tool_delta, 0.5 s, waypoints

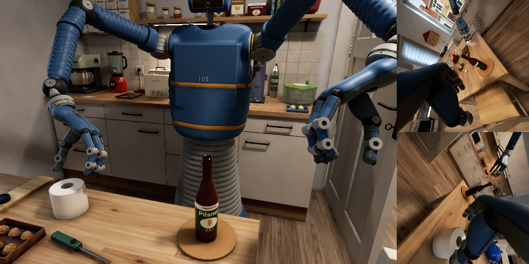R -422 400 775, -12 88 -45, 96 0 -27, 135, tips 26 -5 198, 37 156 200, 7 155 200, -22 156 194. L 341 231 524, -3 90 -44, 100 2 -2, 84, tips 26 -20 198, 37 -130 200, 7 -130 200, -22 -131 194. Camera 1293, 0 32 95, 100 0 0

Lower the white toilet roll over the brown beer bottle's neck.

R494492576501500500493t500504500i500499500m500496500r500496500 L499499501500500500501t500500500i500500500r500500500
